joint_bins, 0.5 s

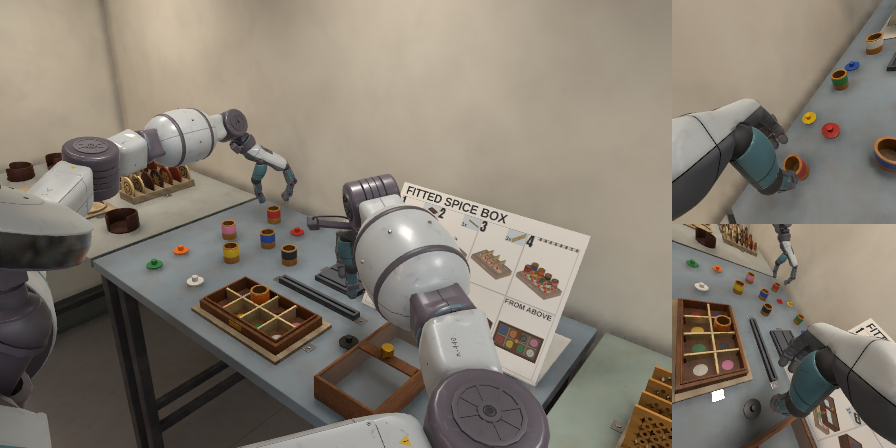R joints 129 21 -80 96 85 -64 13, 744 175 944, 0 0 -100, 45 89 1, 52, tips 21 22 154, 34 94 155, 9 94 155. L joints -37 118 65 41 127 -59 -42, 853 780 888, 0 0 -100, -98 21 0, 52, tips 21 -22 153, 30 -94 155, 6 -94 154. Torso joints 253. Base. Camera 238 -608 1511, 47 77 -43, 86 -51 1

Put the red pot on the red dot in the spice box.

128 128 128 128 128 128 128 112 128 128 128 128 128 128 128 128 128 124 127 128 129 130 132 126 102 128 125 128 128 131 128 128 130 128 128 128 128 128
